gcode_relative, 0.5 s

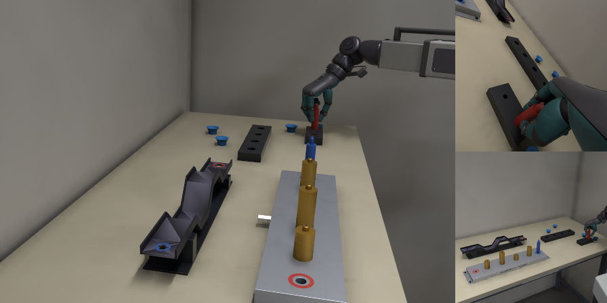R 683 19 880, 0 1 -100, 61 79 1, 13, tips 15 32 122, 23 61 123, 6 58 124, -8 30 76, -18 31 67. Base. Camera 122 1294 1214, 54 -78 -32, -81 -58 4

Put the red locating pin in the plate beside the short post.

G91 G1 X-4.0 Y8.6 Z60.3 A-0.1 B-0.1 C0.4 S0.5
M100 (thumb) -1.2 -0.1 -0.5
M100 (index) -0.2 -1.4 -0.4
M100 (middle) 0.4 -1.0 -0.4
M100 (ring) 0.3 -1.6 -5.9
M100 (little) 0.8 -1.5 -6.6
